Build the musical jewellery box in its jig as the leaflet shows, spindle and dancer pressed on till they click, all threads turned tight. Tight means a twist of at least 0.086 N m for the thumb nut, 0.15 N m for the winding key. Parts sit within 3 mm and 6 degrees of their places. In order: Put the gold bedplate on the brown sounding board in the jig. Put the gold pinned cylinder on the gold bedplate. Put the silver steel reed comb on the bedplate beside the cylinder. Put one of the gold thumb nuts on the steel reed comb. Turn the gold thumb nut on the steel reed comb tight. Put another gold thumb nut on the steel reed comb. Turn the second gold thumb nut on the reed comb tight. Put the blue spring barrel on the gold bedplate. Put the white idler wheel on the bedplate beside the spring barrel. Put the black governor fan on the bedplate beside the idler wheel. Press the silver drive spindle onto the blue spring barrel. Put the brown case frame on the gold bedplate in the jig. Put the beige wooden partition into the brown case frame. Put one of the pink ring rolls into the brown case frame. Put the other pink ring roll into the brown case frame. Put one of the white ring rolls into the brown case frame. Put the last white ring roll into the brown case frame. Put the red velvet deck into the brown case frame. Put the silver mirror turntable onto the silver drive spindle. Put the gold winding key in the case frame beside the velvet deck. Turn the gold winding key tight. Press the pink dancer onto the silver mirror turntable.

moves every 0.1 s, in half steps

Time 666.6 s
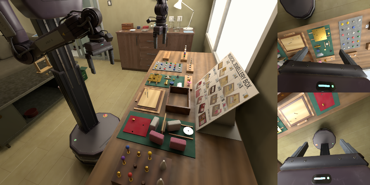C536 R453569398500600500441500419110e367545401 L533572485500600500559500581110e488475536

R498498499 L496498499
R497496495500502498500 L496492499
R495492487500504494500 L498482500
R488484470501510487500 L498476500
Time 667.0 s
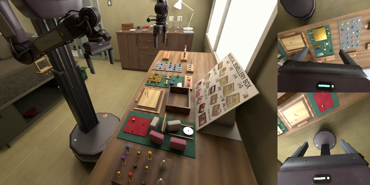C536 R452568396503600500439502421110e366545401 L533570485500600500559500581110e487475536

R484474453499516480500 L496474499
R483466440497520474500 L496480499
R482462430495522472500
R481460426493524471500
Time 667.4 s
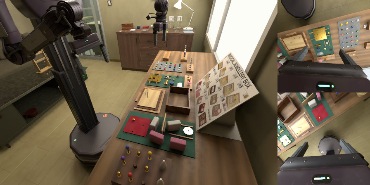C536 R449560382522597496429513431110e357545401 L533567485500600500559500581110e487474537

R483458424493524471500
R482456422491524471500
R480456423489524472500
R479460427487522474500
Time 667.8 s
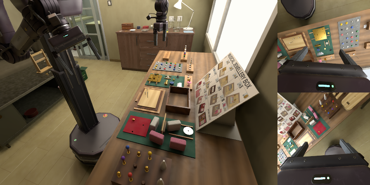C536 R446552367539591485422524442110e349544403 L533567485500600500559500581110e487474537

R481464435488520476500
R485470448489516482500
R487480466493512487500
R493490481
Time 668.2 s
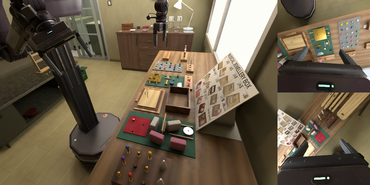C536 R443545355549583473419532450110e345543406 L533567485500600500559500581110e487474537

R496496493
hold
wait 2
R496500499
hold
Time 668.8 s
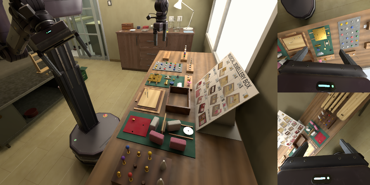C536 R443545355549583472419531450110e345543406 L533567485500600500559500581110e487474537

L494496500
hold
L496496499
hold
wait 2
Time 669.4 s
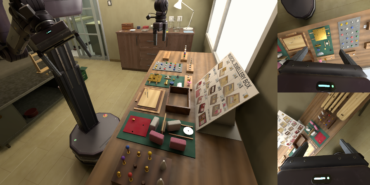C536 R443545355549583472419531450110e345543406 L533567485500600500559500581110e487474537

B506501503
B516502508
B528502513
R507504496500500500500 B537503517
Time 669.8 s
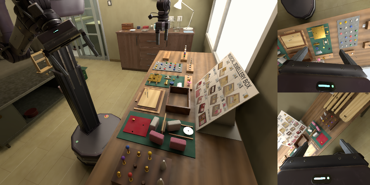C536 R449545353550582473420532449110e352544402 L536566486500600500557500582110e491474536

R506504492 B543504520
B545505521
B543505521
B539504519
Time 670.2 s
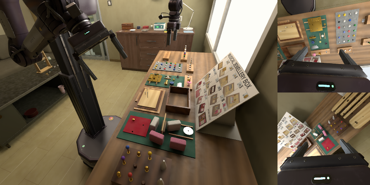C536 R475546347551583477424531444110e373543391 L553567484499600500552500585110e502474533

B533503516
B523502511
B512501506
hold
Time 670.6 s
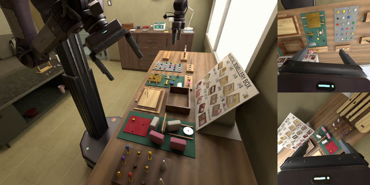C536 R488545345552583479426531441110e384543385 L561567486499600500549500587110e508474533

hold
hold
hold
hold
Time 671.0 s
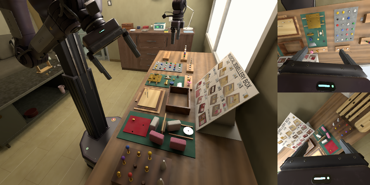C536 R486545346552582478426532441110e384543385 L560566486500600500549500587110e508474532

R504502498
hold
hold
hold
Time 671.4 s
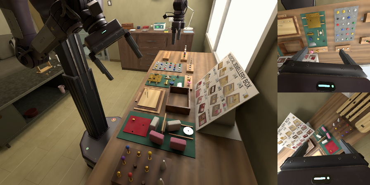C536 R488545346552583478426531441110e384543385 L561567486500600500549500587110e509474532

hold
R498502498 L498502498
R500512498e506514497 L500512498e503514496
R498526498e505528495 L498524498e502528498
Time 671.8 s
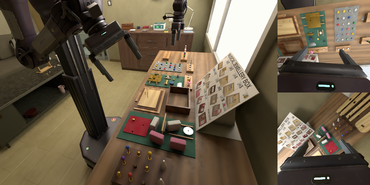C536 R487547346552582478426532441110e384544385 L561569486500600500549500587110e509475532

R498536498e504540498 L496534499e502538498
R496544501e500540500 L496542501e504542498
R496552501e496540502 L496550501e503544496
R496546499e500540500 L496546501e503544496
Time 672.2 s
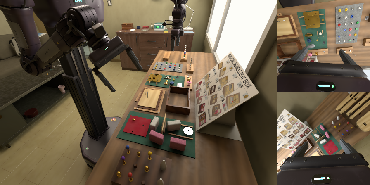C536 R487558346552583478426531441110e383553386 L560580486499600500549500587110e509484532

R498540498e504540498 L498538498e504540498
R498538500e504540498 L498536498e504540498
R498536500e506542497 L498534498e502540498
R496538499e504542498 L498538500e502540498
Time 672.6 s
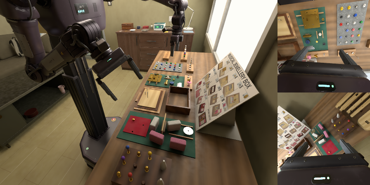C536 R487566346552582478426532441110e383562386 L561588486500600500549500587110e509493532

R496540499e504542498 L498538500e504542498
R496540499e504542498 L496538499e504542498
R498538498e504542498 L496538499e502542498
R498536500e505540495 L498536498e502540498
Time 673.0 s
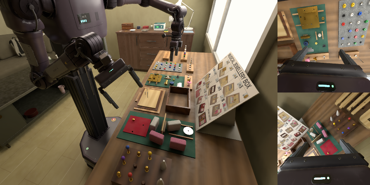C536 R487576346552582478426532441110e383571386 L560597486500600500549500587110e509502532

R498538500e503540496 L498536500e504540498
R496536499e505540495 L498532500e502540498
R496526499e509542493 L498524498e500538500
Re509526493 L496510499
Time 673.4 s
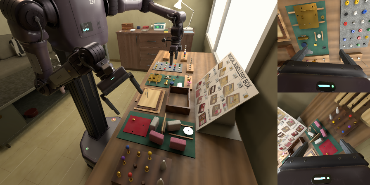C536 R487582346552582478426532441110e384580385 L561604486500600500549500587110e509511532

R498502498
L498498500
hold
hold
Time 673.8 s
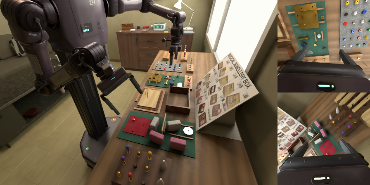C536 R487582346552582478426531441110e384581385 L560604486500600500549500587110e509511532

L492502497500508500500
L481506496500518500500
L467512494500532500500
L455518492500546500500
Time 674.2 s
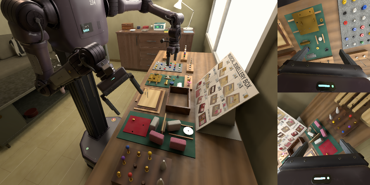C536 R487582346552583478426531441110e384581385 L556606485499600500564500577110e508511533

L444524491500558500500
L438528490500566500500
L436528488500568500500
L436528490500568500500
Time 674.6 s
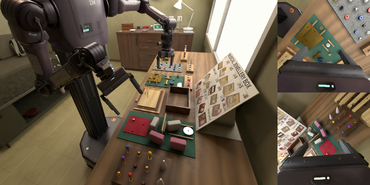C536 R487582346552583478426531441110e384581385 L543613483499600500593500536110e504512536

L436528488500570500500
L436528488500570500500
L440526490498566500500
L446526491498558500500
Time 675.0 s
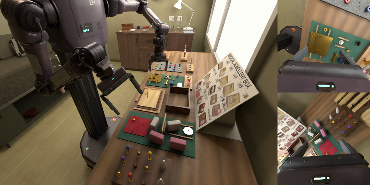C536 R487582346552583478426532441110e384581385 L529619480499600500599501485110e502513538

L459528493500542498500
L475528495500526498500
L488522498500512500500
L496514499
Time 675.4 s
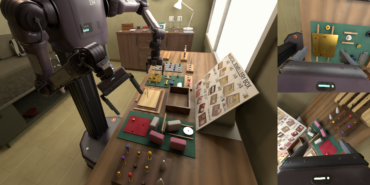C536 R487582346552583478426531441110e384581385 L525624480500600500595500468110e503514538

L500506498
L498502500
hold
hold
hold
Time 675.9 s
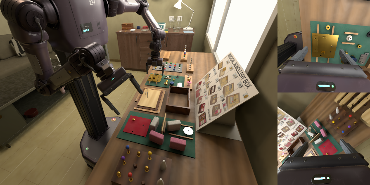C536 R487582346552582478426531441110e384581385 L525625480500600500595500469110e503514537

hold
hold
L500500500
hold
hold
L498498498
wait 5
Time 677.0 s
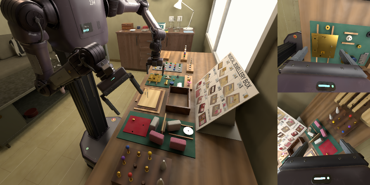C536 R487582346552582478426531441110e384581385 L525626480500600500595500469110e503514537

L498508500
L500518500
L500526500e514506486
L498528500e516502486
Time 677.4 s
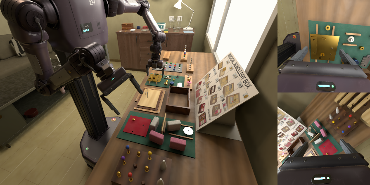C536 R487582346552583478426531441110e384581385 L526630480500600500595500469110e505515536

L498524500e511504491
L498518500e507506493
Le503506496
L496500499
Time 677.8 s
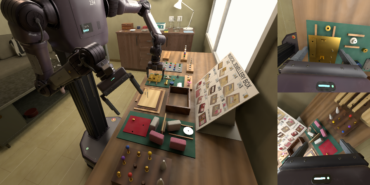C536 R487583346552583478426531441110e384581385 L526634480500600500595500469110e506516534

L496498499
L498498498500500500492
hold
L498498500
hold
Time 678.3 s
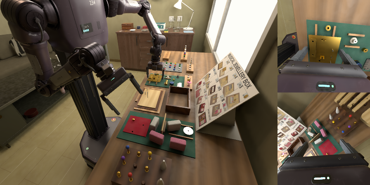C536 R487582346552583478426531441110e384581385 L526634480500600500595500469105e506517534

hold
L498498498500500500492
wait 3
L498498500500500500492
hold
hold
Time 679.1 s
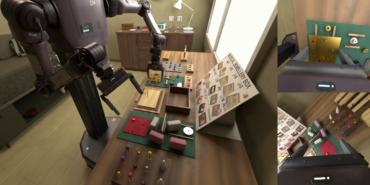C536 R487583346552583478426531441110e384581385 L526634480500600500595500469100e506517534

L498484498
L498464496
L496434486
L490414473
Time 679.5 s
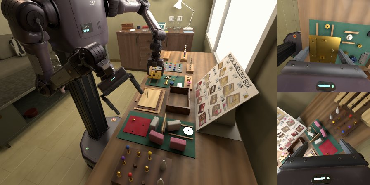C536 R487582346552583478426531441110e384581385 L525624478500600500595500469100e504514536

L485422447
L480442422
L476468406
L475486400
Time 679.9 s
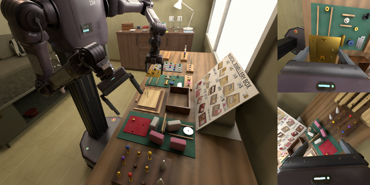C536 R487583345552583478426531441110e384581385 L521614461500600500595500469100e511515530

L473496399e563514411
L473496399
L473496399
L473498401
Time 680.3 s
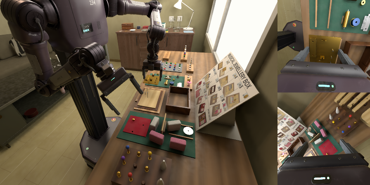C536 R487583345552583478426531441110e384581385 L516614441500600500595500469100e523519509

L474496405e533500397
L477496414e524494402
L484504440e511504432
L489512465e503512459
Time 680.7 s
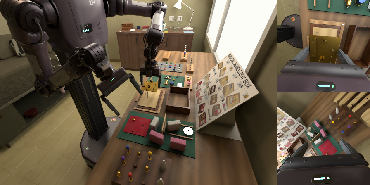C536 R487583345552583479426532441110e384581385 L512615422500600500595500469100e528520489

L494512487e500510482
L498510498e499506494
L498508502e499502496
L498504500
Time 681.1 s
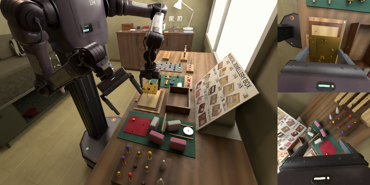C536 R487582346552582478426532441110e384581385 L511618421500600500595500469100e528521487

L498500500
L498500500
hold
hold
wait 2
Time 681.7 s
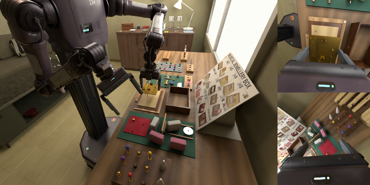C536 R487583345552583478426532441110e384581385 L511618421500600500595500469100e528522487

hold
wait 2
L502500512
L503502524
L506506529
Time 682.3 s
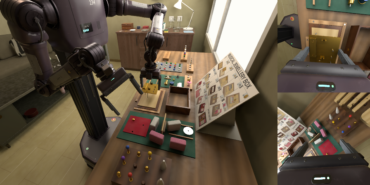C536 R487583345552583479426532441110e384581385 L512619424500600500595500469100e528522489

L508506527500498498500
L504506516
L499508506500500500500
L498512500
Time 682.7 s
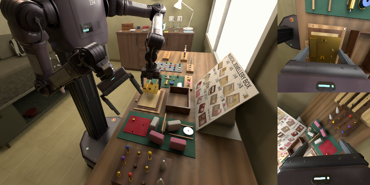C536 R487583346552582478426532441110e384581385 L513622427500600500595500469100e527522493

L498518500
L498522500
L498522500
L498522500
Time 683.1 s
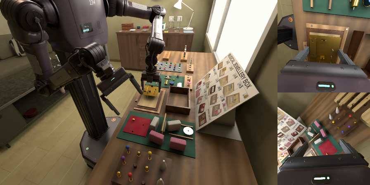C536 R487583345552582478426532441110e384581385 L513627427500600500595500469100e527525492

L498522500
L498522500
L498520500
L496514501
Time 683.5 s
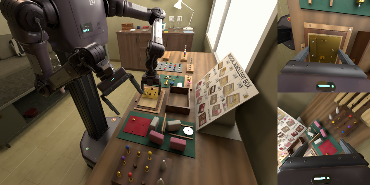C536 R487583345552583478426532441110e384581385 L513633427500600500595500470100e526528491

L498508500
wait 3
L498502500500500500510
L498502500500500500508
hold
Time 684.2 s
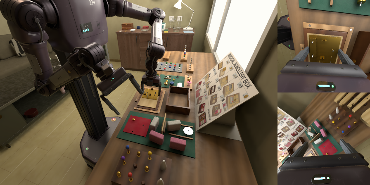C536 R487583345552582478426532441110e384581385 L513633427500600500595500469100e526528491

hold
hold
hold
L498492500
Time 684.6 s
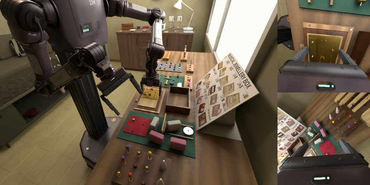C536 R487583345552582478426532441110e384581385 L513633427500600500595500469108e526528491

L498476500
L507456509e506472515
L524444527e504460534
L540454547500500500460
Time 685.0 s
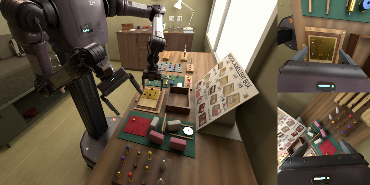C536 R487583345552583479426532441110e384581385 L517624431500600500595500469108e527523495

L559476567500500500460
R498498502 L568494576500500500460
L571500580
L571500580
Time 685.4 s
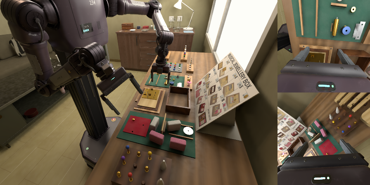C536 R487582346552582478426532441110e384581385 L532623448500600500595500469091e523518510

L570498576500500500460e481482543
L561506565500500498460
L542522545500500498460
L519530526502500500460
